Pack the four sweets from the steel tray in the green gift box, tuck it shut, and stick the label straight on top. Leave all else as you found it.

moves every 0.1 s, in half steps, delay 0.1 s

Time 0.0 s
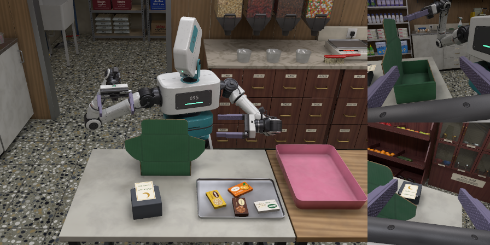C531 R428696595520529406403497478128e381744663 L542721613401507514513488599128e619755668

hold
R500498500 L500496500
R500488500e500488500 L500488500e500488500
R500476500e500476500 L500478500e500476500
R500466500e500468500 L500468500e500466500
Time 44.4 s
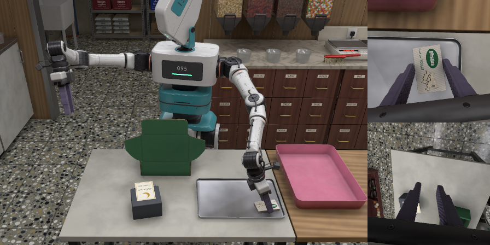C531 R382686578513595473505527596032e376658663 L591772530536593507517500402060e581684596

L500500500500500500497
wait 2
L500498500
L500488500
L500472500
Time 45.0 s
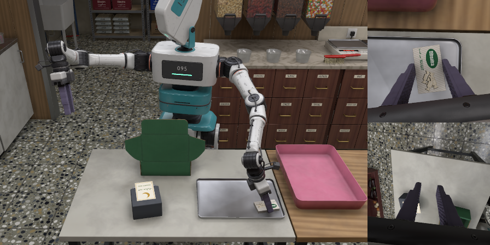C531 R382686578513595473505527596032e376658663 L591771531536593507517500402057e581684596

L500454500e521466502
L500444500e519456501
L500450500e513466500
L500466500
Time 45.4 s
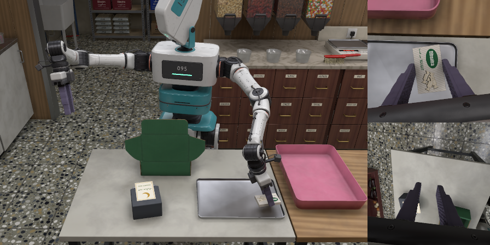C531 R382686578513595473505527596032e376658663 L591761530536593506517500401057e585678596

L500484500
L500494500
hold
hold
L491498505500504500500
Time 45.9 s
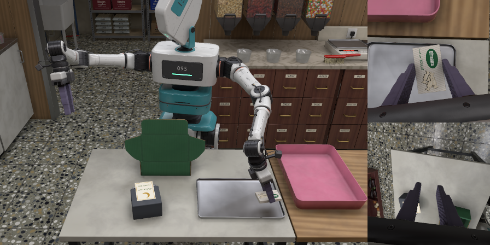C531 R382686578513595473505527596032e376658663 L591758530536593507517500402057e586675596

L481496514501508502500
L469490530503516503500
L459482544506522505500
L450474557509526510500
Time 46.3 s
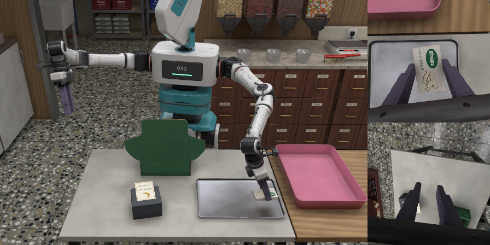C531 R382686578513595473505527596032e376658663 L587757534535593505510501401057e591673597

L447468568514530512500
L447462576517532514500e542470523
L449456580517530514500e538472522
L451454581517530516500e533476521
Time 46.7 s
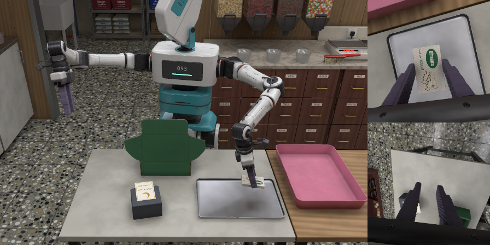C531 R382686578513595473505527596032e376658663 L576750548529596505487509401057e601666602

L454454583519532515500e532482522
L456454584517532516500e530480523
L454452585517532516500e525482520
L455452586517532514500e520484517
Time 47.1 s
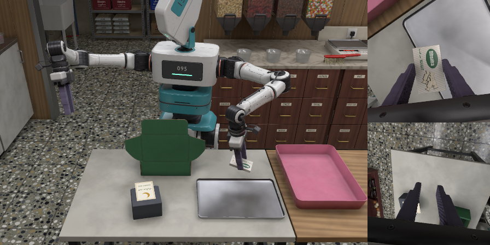C531 R382686578513595473505527596032e376658663 L566740566520597510463517409057e609661607

L452452585515532514500
L450454586512534513500
L445458583508534512500
L440462578505534511500
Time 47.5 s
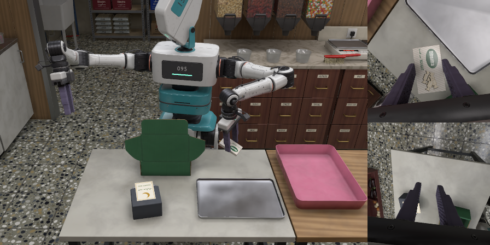C531 R382686578513595473505527596032e376658663 L555729585513598515439520423057e612658610

L432466574503536510500
L424476566498538509500e462476478
L416486556494538508500
L411498543487536506500
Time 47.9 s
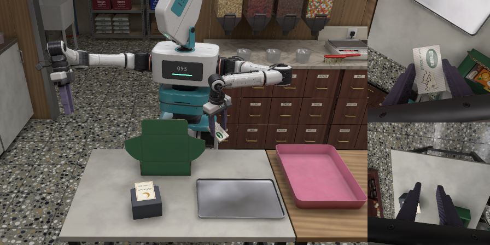C531 R382686578513595473505527596032e376658663 L541722601510599512419515443057e607654608

L405508530485534505500
L401516519482532503500
L400524509480530504500e393486469
L402532500478528502500e393488477
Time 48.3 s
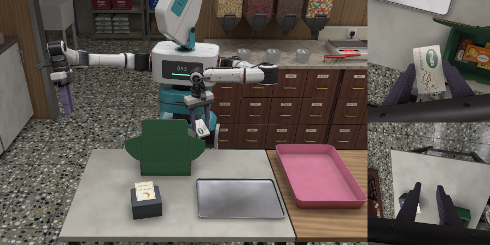C531 R382686578513595473505527596032e376658663 L520724608509600497406508466057e588651599

L403538491476526503500
L404544485476524503500
L404548480478522502500
L413552480478520502500
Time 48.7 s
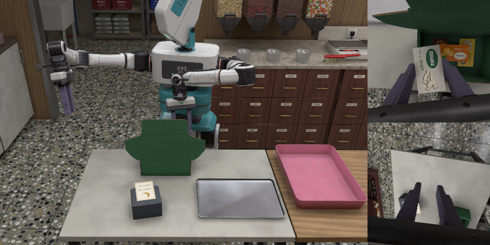C531 R382686578513595473505527596032e376658663 L498732607506597478401502485057e563650595

L427552480480518502500
L452546485486514502500
L474536489492510502500
L489520493
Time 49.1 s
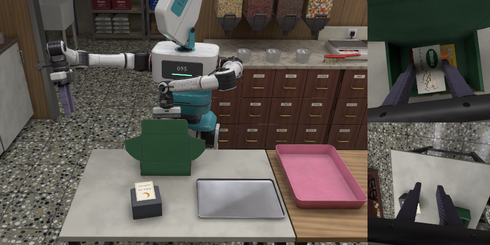C531 R382686578513595473505527596032e376658663 L483743604502594465400501498057e546656596

hold
hold
hold
hold
L500510500
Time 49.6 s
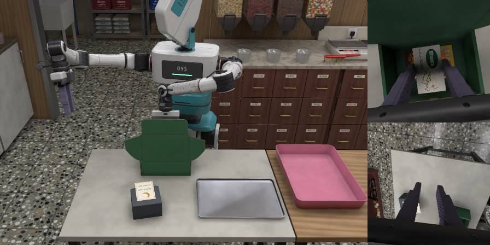C531 R382686578513595473505527596032e376658663 L481746603500593463400500500057e545658596

L502524499
L501540496e492514500
L500550492e493524498
L499554490e493530498
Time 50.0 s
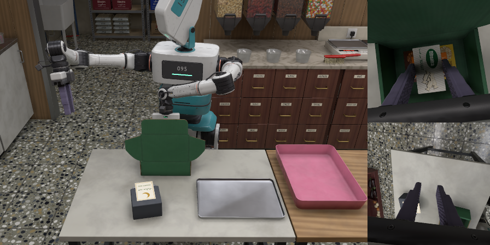C531 R382686578513595473505527596032e376658663 L481751603500593464400500500057e544660596

L501552489
L502540491
L500526494500500500512
L499516498
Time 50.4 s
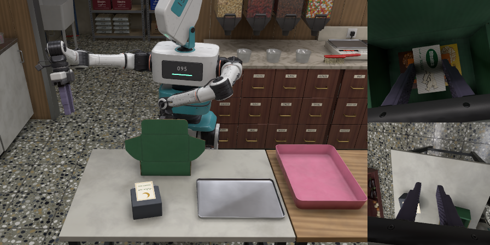C531 R382686578513595473505527596032e376658663 L481762600500593464400500500057e542666596

L500510500
hold
L500502500
hold
